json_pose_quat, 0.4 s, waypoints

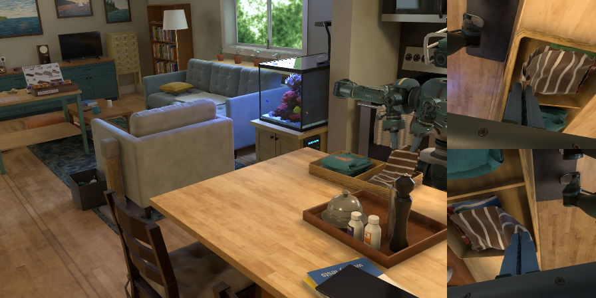R 362 -66 150, 13 21 -97, -99 -3 -13, 2. L 355 19 154, 13 -22 -97, 99 2 13, 3. Base. Camera 2132 935 843, -58 -74 -33, -78 63 -5
{"right": {"position": [0.362, -0.066, 0.150], "rotation": [0.120, -0.716, 0.688, 0.027], "gripper": 0.002}, "left": {"position": [0.355, 0.019, 0.154], "rotation": [0.125, 0.699, 0.703, -0.032], "gripper": 0.003}, "base": [0.000, 0.000, 0.000]}

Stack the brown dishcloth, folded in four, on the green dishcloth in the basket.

{"right": {"position": [0.450, -0.062, 0.131], "rotation": [0.012, -0.705, 0.696, 0.134], "gripper": 0.000}, "left": {"position": [0.443, 0.023, 0.132], "rotation": [0.021, 0.687, 0.714, -0.136], "gripper": 0.000}}
